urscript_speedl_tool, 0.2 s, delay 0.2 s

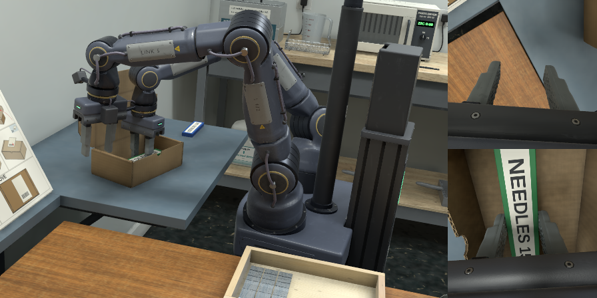R -170 577 1489, 1 100 0, -84 1 54, 35. L -247 482 1274, -7 100 4, 73 2 68, 50. Base. Camera 617, 3 34 94, 100 -9 0

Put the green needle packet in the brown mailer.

speedl(in_tool([0.003, -0.003, 0.026, 0.00, 0.00, 0.00]), a=5) # right
rq_move(138) # right
speedl(in_tool([0.000, 0.000, 0.000, 0.00, 0.00, 0.00]), a=5) # left
rq_move(140) # left
set_base([0.000, 0.000, 0.00])
